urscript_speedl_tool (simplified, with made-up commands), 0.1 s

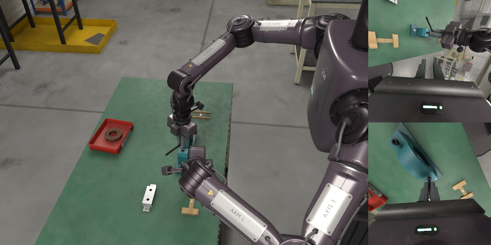R -47 949 965, -5 100 0, 72 4 -69, 5. L 11 834 777, 3 58 81, 5 -81 58, 18. Base. Camera 1076, -3 66 75, 100 4 0

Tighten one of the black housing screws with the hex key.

right: speedl(in_tool([0.009, 0.021, -0.004, 0.15, -0.05, -2.14]), a=5)
right: rq_move(255)
left: speedl(in_tool([0.000, 0.000, 0.000, 0.00, 0.00, 0.00]), a=5)
left: rq_move(214)
set_base([0.000, 0.000, 0.00])
